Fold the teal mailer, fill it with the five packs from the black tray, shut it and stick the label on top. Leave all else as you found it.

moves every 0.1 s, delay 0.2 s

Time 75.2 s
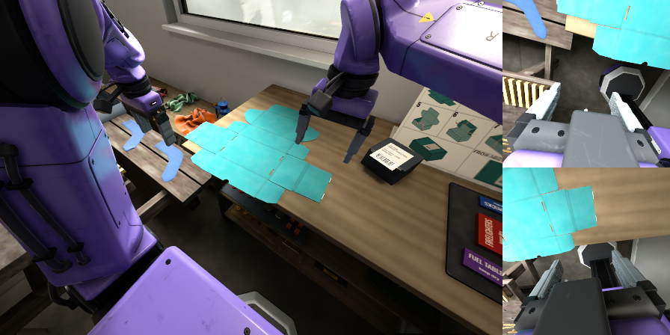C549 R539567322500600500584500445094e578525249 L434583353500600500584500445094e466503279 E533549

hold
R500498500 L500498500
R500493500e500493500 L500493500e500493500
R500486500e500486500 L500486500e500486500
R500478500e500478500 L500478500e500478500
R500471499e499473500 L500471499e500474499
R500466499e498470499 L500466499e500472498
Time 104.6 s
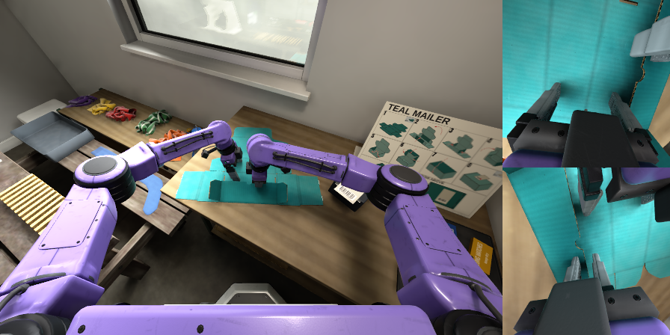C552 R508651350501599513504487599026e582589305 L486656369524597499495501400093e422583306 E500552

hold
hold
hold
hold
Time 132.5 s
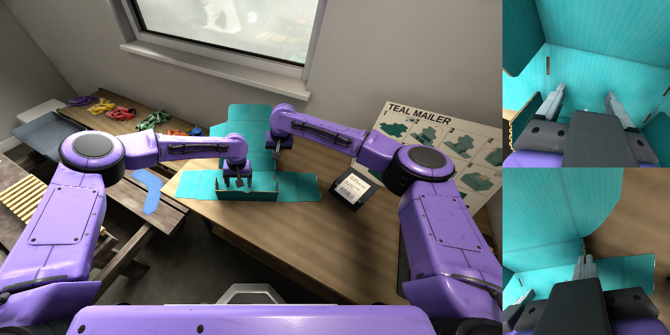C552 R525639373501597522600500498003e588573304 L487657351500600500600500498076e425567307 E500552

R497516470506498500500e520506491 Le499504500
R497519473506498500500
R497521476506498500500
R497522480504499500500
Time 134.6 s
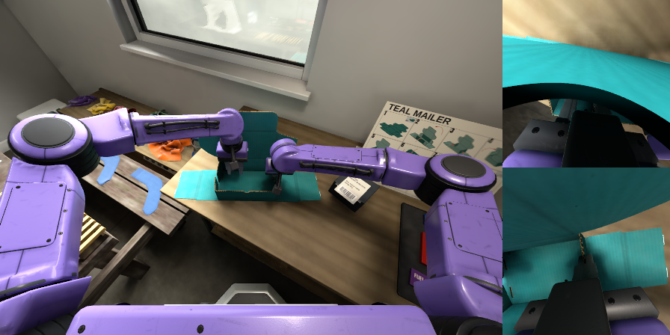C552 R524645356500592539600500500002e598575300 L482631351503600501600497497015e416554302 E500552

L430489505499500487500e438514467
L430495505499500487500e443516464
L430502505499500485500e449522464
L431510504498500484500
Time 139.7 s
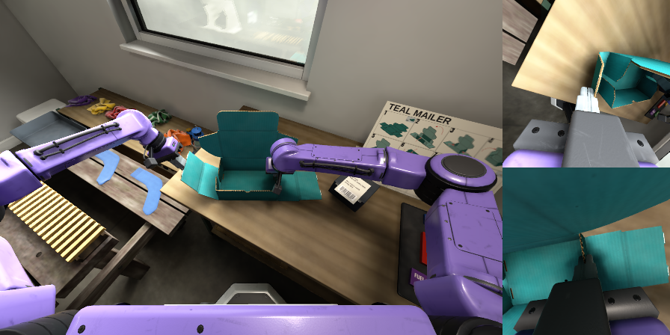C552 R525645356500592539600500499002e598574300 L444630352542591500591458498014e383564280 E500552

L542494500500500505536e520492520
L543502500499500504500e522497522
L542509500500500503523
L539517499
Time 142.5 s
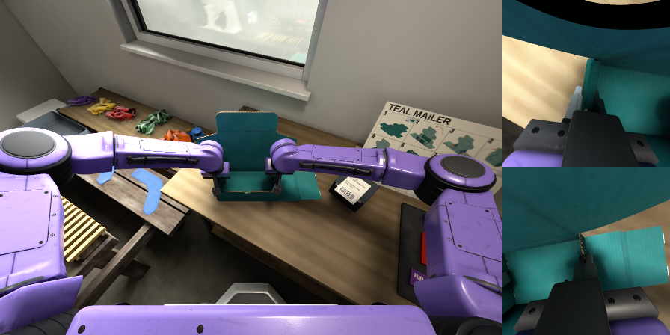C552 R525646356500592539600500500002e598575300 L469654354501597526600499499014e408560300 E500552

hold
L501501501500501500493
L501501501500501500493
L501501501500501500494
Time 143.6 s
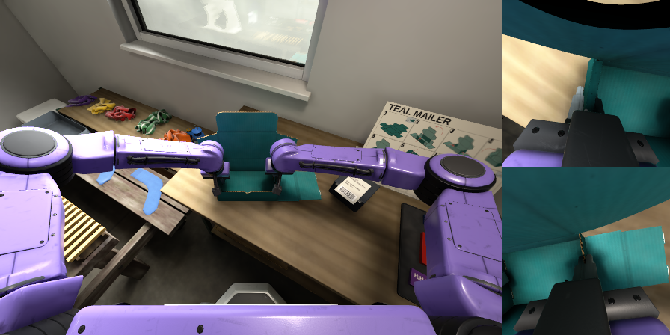C552 R525646356500592539600500500002e598575300 L469654354500597526600500499014e409559300 E500552

L499516500499501503509
L499515500499501503500
hold
hold
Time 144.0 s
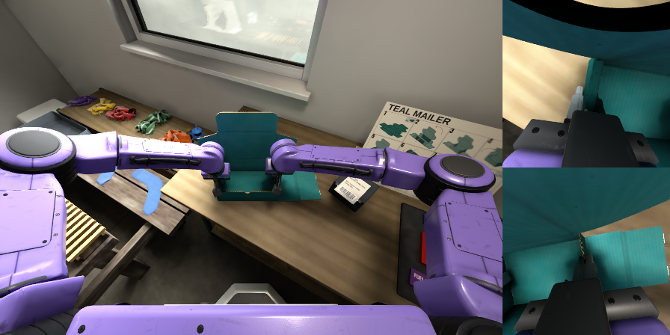C552 R525646356500592539600500500002e598575300 L469655354499597526600502498015e410560301 E500552

hold
hold
hold
L497511501501500503514
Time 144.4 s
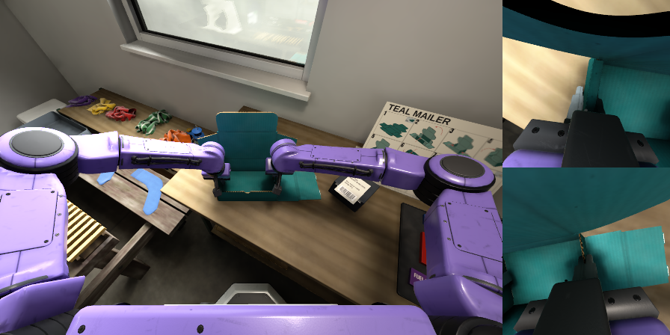C552 R525646357500592539600500500002e598575300 L469656354498597525600502498014e410560301 E500552

L496513501501500505500
L495515501501500506500
L495516502501500506500e507507504
L496517502
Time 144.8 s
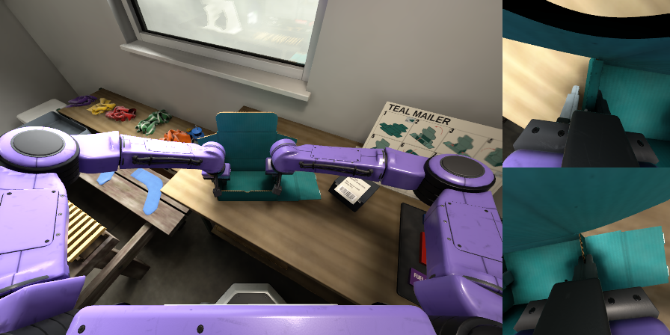C552 R525646357500592539600500500002e598575300 L469656354496597525600505498028e411560302 E500552

hold
hold
hold
hold
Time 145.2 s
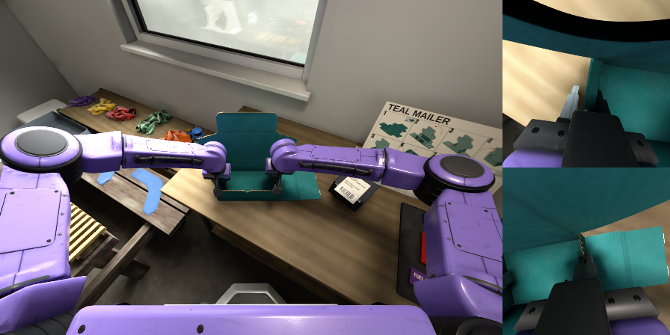C552 R525646357500592539600500500002e598575301 L468656355494597525600507497029e411560302 E500552

R501505501498501500514 L496516502
R501505501498501500510 L497512502
R501503503498500500507 L498508502502499502505
R500502504 L500504502502499499500
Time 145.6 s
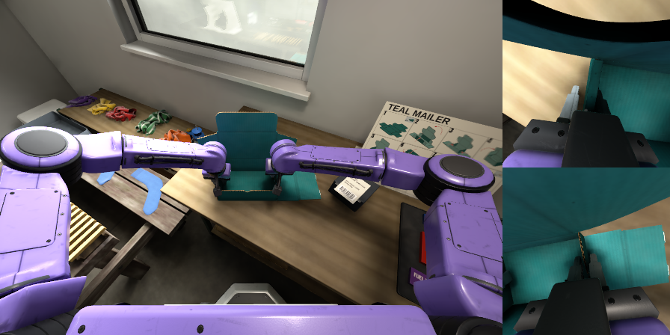C552 R525646356500592539600500500012e598575301 L468656354494597525600507497029e411560302 E500552

R500499503 L503500502502499496503
R500489497 L504495501502500495500
R499477491e506491497 L503491501501500495500
R499467486 L502483501497500497500
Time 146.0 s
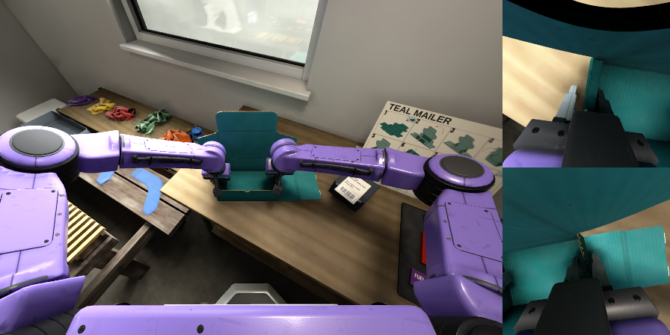C552 R525646356500593537600500500023e598575299 L469655353496597525600505498036e410560301 E500552

R499464485 L502475501493499498492
R500473489 L501467502488499499500e501492499
R501485494500501500497 L501465502485500499500e503493500
R504493497498501504500 L500473502487500500500
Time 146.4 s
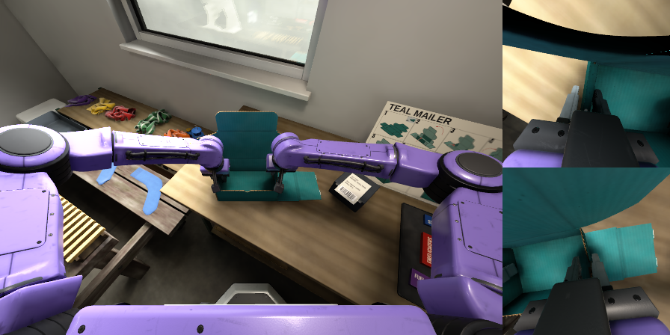C552 R525635352500593538600500500023e601570298 L469648354500598520600501498028e409557299 E500552

R508494499497500507494 L500484501492500500480
R511492498495500511500
R513492497494500513496
R513493498494500513500
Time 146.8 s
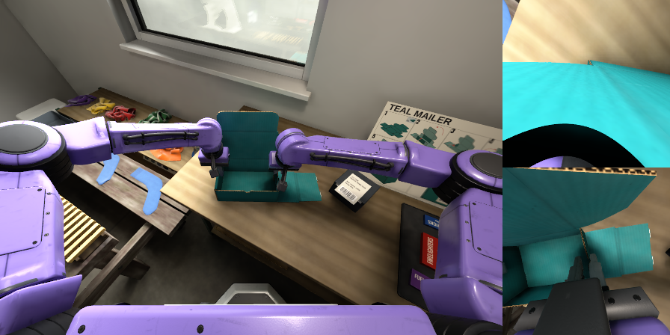C552 R527633350494593535600506500016e605569295 L469642354500600509600500498009e410556299 E500552

R513494499494500513500e522510482 L499501500
R512497499494499513500 L490501500
R513500499493499512497 L481501501
R512503499492498511500 L473500501
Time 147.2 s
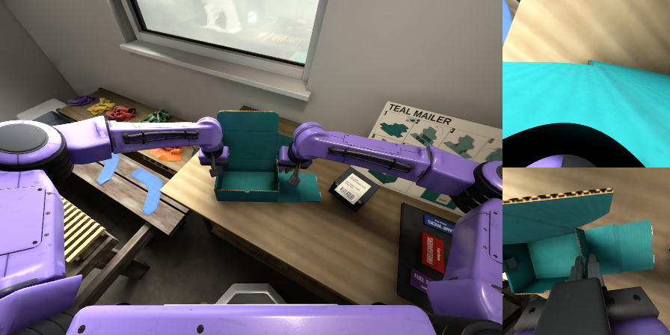C552 R530631350481594529598521499012e612571289 L469642354500600509600500498009e409556299 E500552

R512505499491497510500 L469500501
R511507499490496510500 L468500500e477505488
R512509499490496510500 L469500500e478505488
R513511499490496510500 L469499501
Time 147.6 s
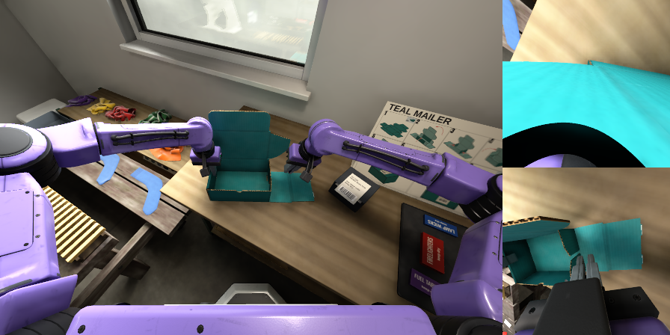C552 R534632350469593519595532499008e616574286 L460642354500600509600500498009e404556296 E500552

R513512499490496510493 L469499501
R513512500490496510500 L469499501
R512511500491496509500 L469500500
R509508500494498506500 L469500501
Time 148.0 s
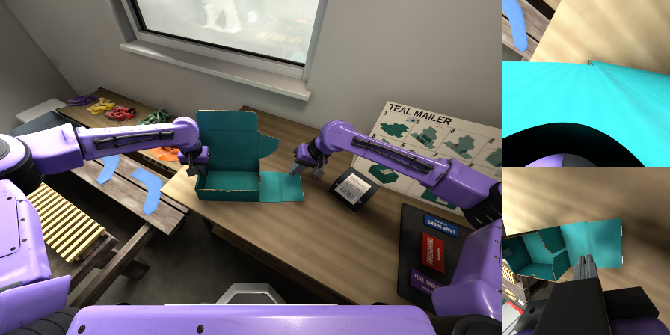C552 R538636349458591507591542499000e617577284 L450641354500600509600500498009e397557292 E500552

R505507499 L470500500
R504514499499500501500 L478500500
R505524499
R507533499
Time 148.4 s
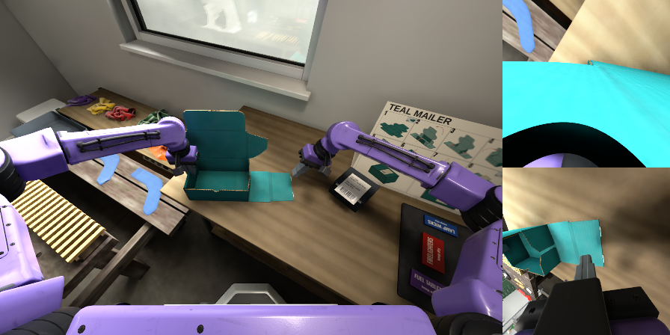C552 R541638349453588501588547498000e618579283 L441641355500600509600500498009e392557288 E500552

R507533500e499513499
R506526500500500500500e499512499
R503516500
hold
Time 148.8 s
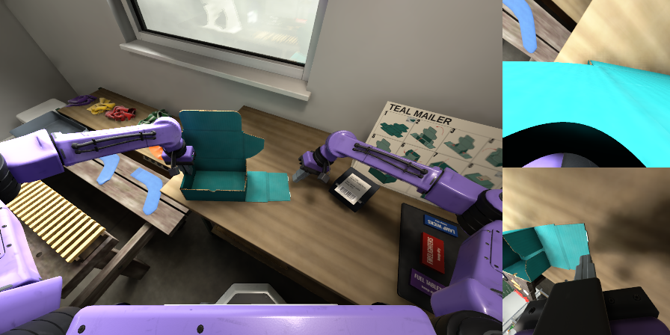C552 R543647349453588501588547498000e617581283 L439641355500600509600500498009e392557288 E500552

hold
hold
hold
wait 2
L500499499
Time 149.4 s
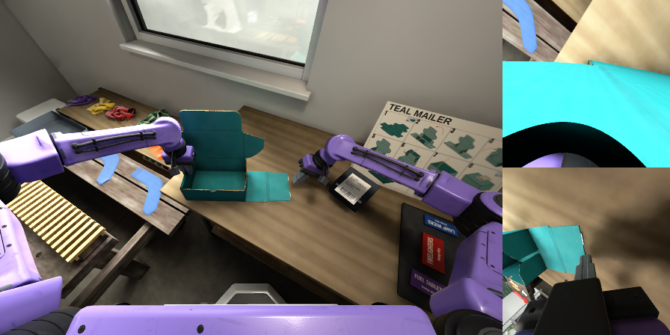C552 R543650349453588501588547498000e617583283 L440641354500600509600500498009e392557288 E500552

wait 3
R498510499 L499500500500500498500
R496519498 L498500500500500496500
R495520497 L497500500500500495500e490509493
L496500500500500494500e490509493
R498504499 L497500500500500494500
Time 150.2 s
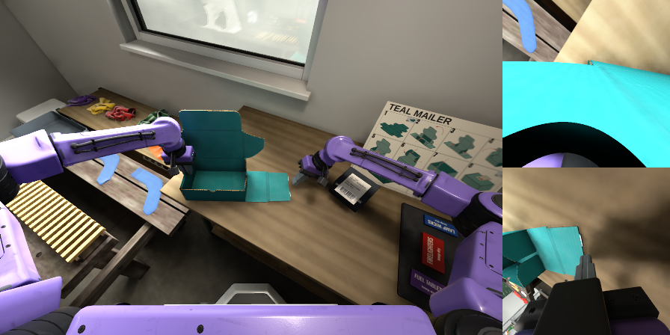C552 R543652349453588501588547498000e617584283 L439641354501600509600499498009e391557287 E500552

R499501499 L497499500500500494500
R494502500
R488504500 L499499500
R483506500
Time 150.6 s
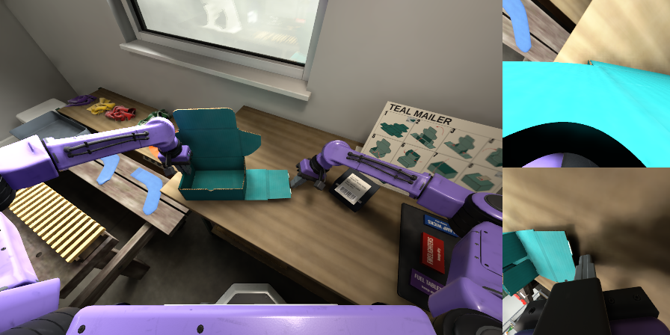C552 R542656349453588501588547498000e616585283 L438641354508599508600492498009e388560285 E500552

R482505500
R486498500 L501500499500500502500
R490491500e497500503 L503500500500500504500
R493484501 L505500500500500506500
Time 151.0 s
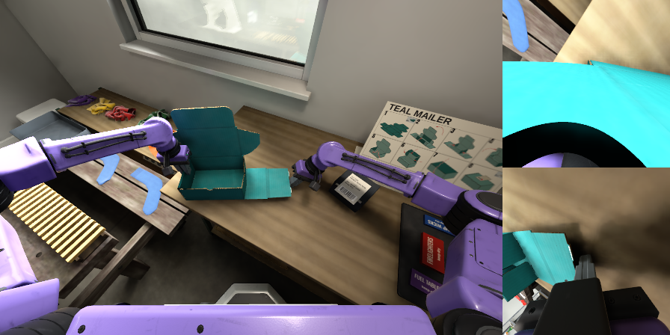C552 R537657349453588501588547498000e614585286 L438641355509599509600491498009e388560285 E500552

R495479501 L506499500500500507500
R493472500
R488466500
R482462500500500499500
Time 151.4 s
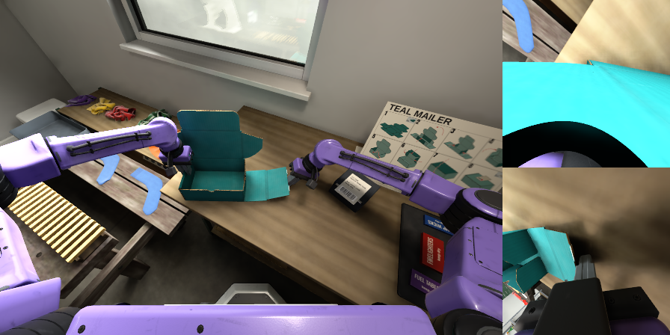C552 R535653349453588501588547498000e614585286 L439642354503600508600498499010e390559286 E500552

R476462500e491487511
R473463500500500497500e487487514
R472465500500500497500
R470467500500500496500
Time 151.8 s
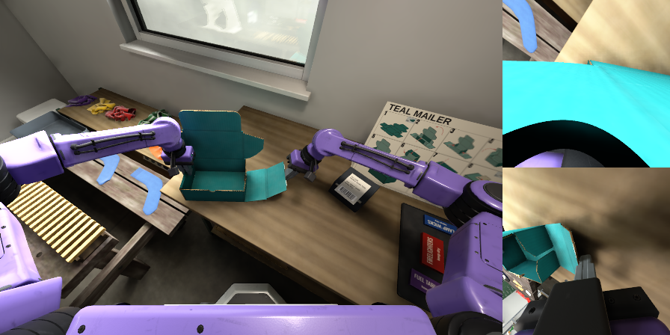C552 R530641349454589501589546498000e612579289 L439641354500600508600500499009e391558287 E500552

R467469500500500496514
R464473501499500495509
R462478501500500494517e470485521
R460486501500500494500
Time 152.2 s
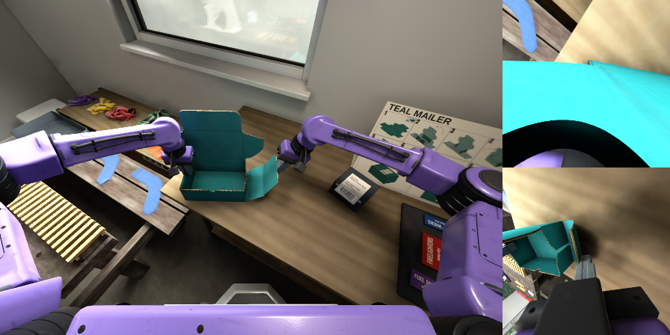C552 R522632349457590501590543498009e608575293 L439641354500600509600500498009e391558287 E500552

R458494501500500495527
R457501501500500496500
R458508501500500497524e463499517
R460515500e465507515
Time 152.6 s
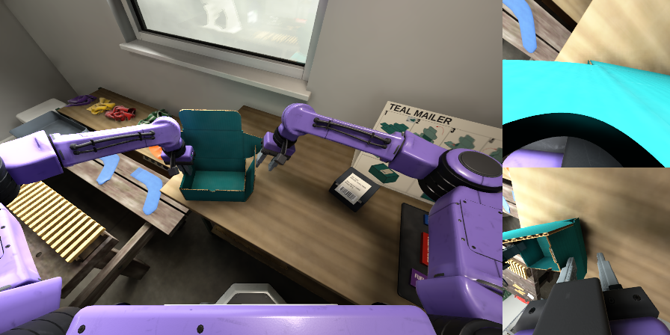C552 R508626350464593501593536498052e594570301 L439641354500600509600500498009e391558287 E500552

R464521500500500499509
R469525500500500497500
R475528500500500494493
R482529500500500490500
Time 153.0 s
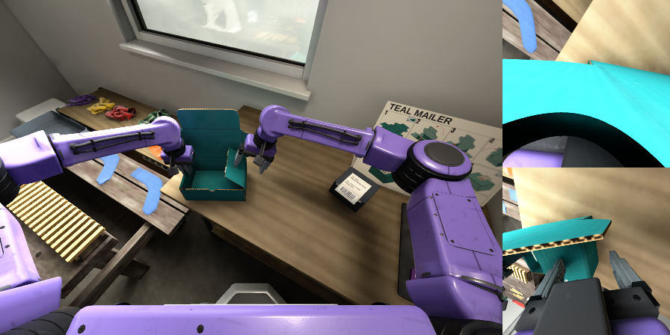C552 R495631350466594500594534498085e583572305 L439641354500600508600500498009e391558287 E500552

R488529500500500487491
R495529500500500484500e465503505
R501529500500500483489e467503504
R507528500500500482500e470505502
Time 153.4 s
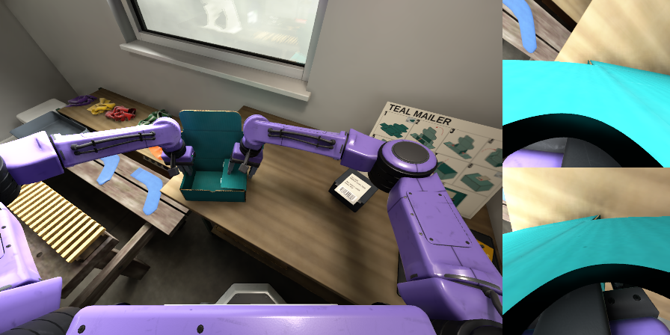C552 R489640350476597500597524498069e572573308 L439642354500600509600500498009e391558287 E500552

R511527500501500482477
R511522503507500486500
R505520504514500492497
R502517507520500497500
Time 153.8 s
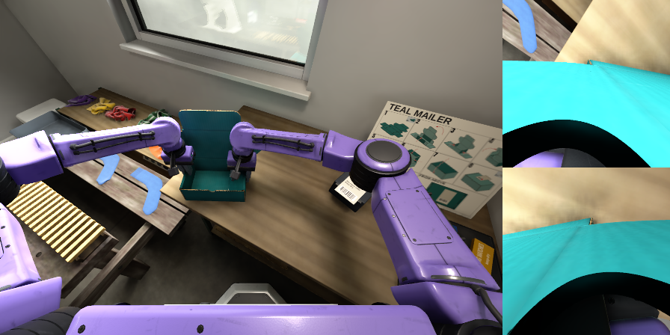C552 R491648350496600500600504498036e563573309 L439641355500600509600500498010e391558287 E500552

R500514507522500499500e507497500
R502509505517500500500e507498500
R505505502510500500489
R508503501
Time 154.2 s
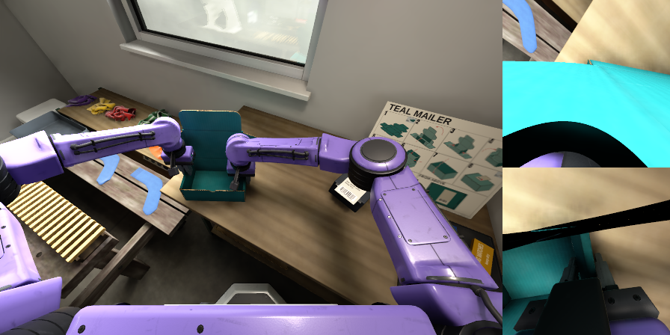C552 R492653352501598520600500498035e565572309 L439641354500600509600500498010e391558287 E500552

R510503500
hold
hold
hold
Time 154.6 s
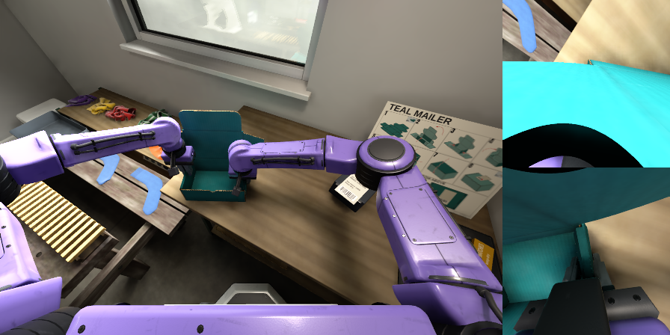C552 R494653352498597525600502498026e568571308 L440641354501600508600500498009e391558288 E500552

R505503501500500497490
R504503501500500497490
R504503501500500497490
hold
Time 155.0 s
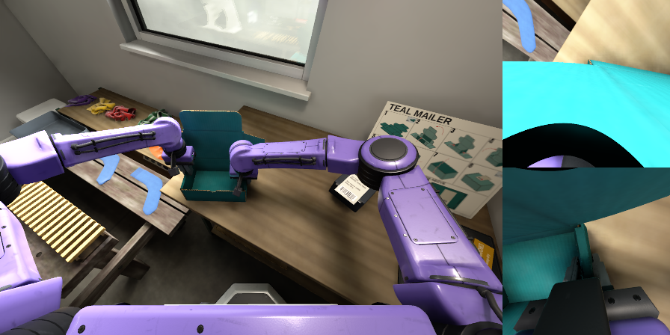C552 R494653352498597525600502498019e568571308 L440642354501600508600500498009e391558288 E500552

hold
hold
R502502500500500499493
hold
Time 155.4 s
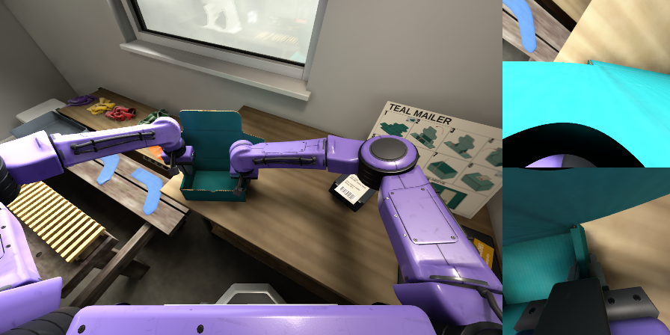C552 R495653352499597526600501498016e568571308 L440641354500600508600500498009e391558288 E500552

R501502500500500499493
R501502500500500498493
R501502500500500498493
hold
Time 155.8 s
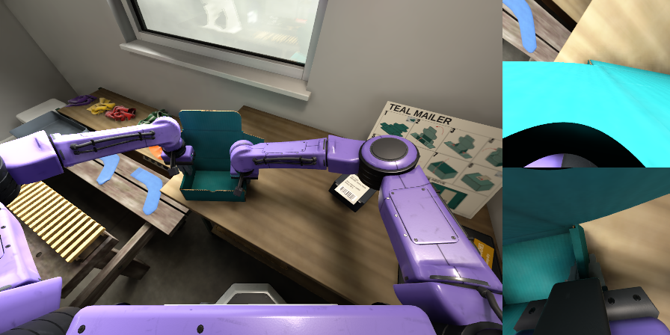C552 R495653352499597526600501498013e568571308 L439641354500600508600500498009e391558287 E500552

hold
R501506500500500498509
R502510500
R503514500500500497500
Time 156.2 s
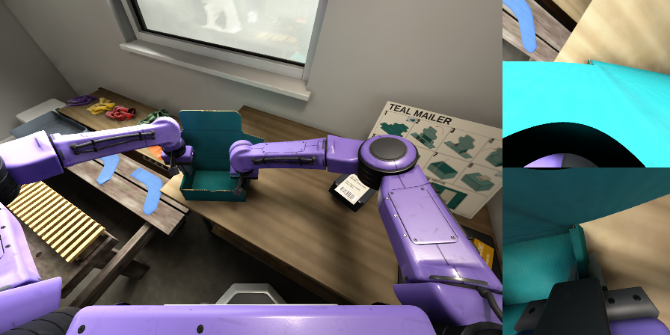C552 R495653352500597526600500498013e568571308 L439641354500600508600500498009e391558287 E500552

R503516500500500497509
R503514500
hold
R503509500500500498500
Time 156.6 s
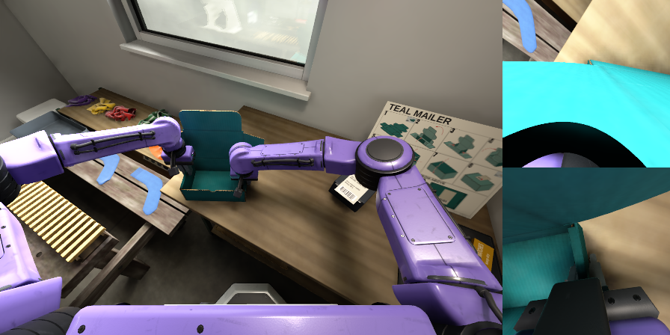C552 R495655352502597526600498498015e566572309 L439641355500600508600500498009e391558288 E500552

hold
hold
hold
hold
